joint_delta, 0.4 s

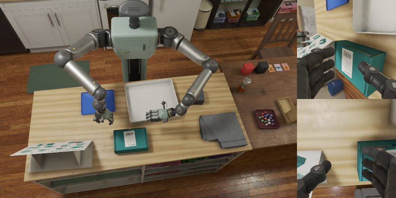R joints 117 34 -122 95 -72 21 55, 569 -222 204, 0 1 -100, -7 100 1, 52, tips 0 -36 145, 23 34 147, 0 34 147, -23 34 147. L joints 84 51 -96 95 -38 34 54, 560 83 181, -3 -82 -58, 2 58 -82, 40, tips 0 29 145, 23 -28 146, 0 -28 147, -23 -27 146. Torso joints 761. Base. Camera 1194 -36 1584, -49 7 -87, 7 100 4

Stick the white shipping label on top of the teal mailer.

done
